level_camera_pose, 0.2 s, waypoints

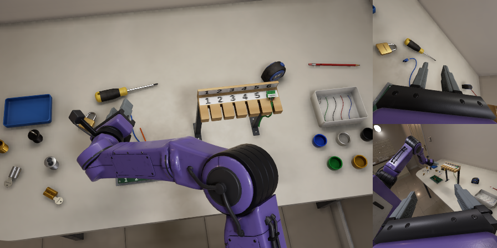R 530 556 52, -87 31 39, 42 4 91, 94. L -157 812 390, 6 55 83, 77 -55 31, 35. Camera 989, 1 92 40, 100 -2 0
R632639263413531539542504591094 L461703347506555583577445531035

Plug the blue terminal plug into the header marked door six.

L453712351509558581594468512035
